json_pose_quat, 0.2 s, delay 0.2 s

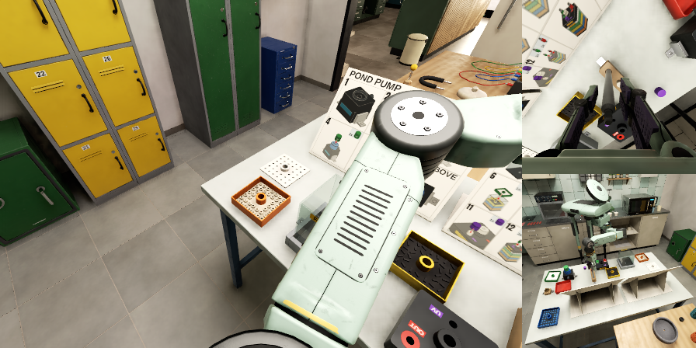R 388 -531 170, 0 1 -100, -100 4 0, 36. Base. Head 0 44. Camera 239 0 557, 73 0 -69, 0 -100 0
{"arm": {"position": [0.388, -0.531, 0.170], "rotation": [0.001, -0.692, 0.722, 0.003], "gripper": 0.036}, "base": [0.000, 0.000, 0.000], "head": [0.000, 0.759]}

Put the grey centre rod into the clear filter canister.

{"arm": {"position": [0.388, -0.531, 0.159]}}
